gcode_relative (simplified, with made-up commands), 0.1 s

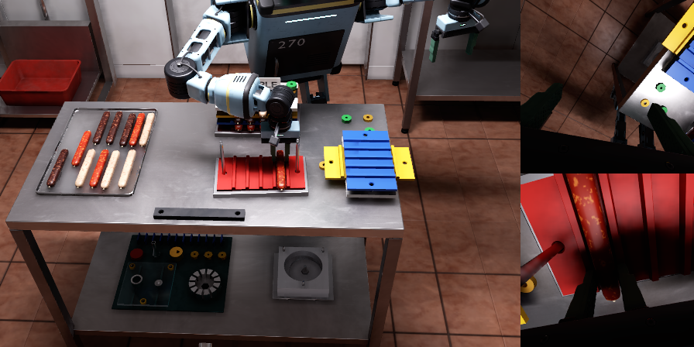R 506 -191 50, -1 -1 -100, -21 -98 1, 28. L 452 343 292, 1 0 -100, 7 -100 0, 110. Base. Camera 1788 -500 1228, -71 14 -69, 22 98 -3

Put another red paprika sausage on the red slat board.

T1 G91 G1 X0.1 Y0.0 Z14.4 A0.0 B0.0 C0.0 S37.9
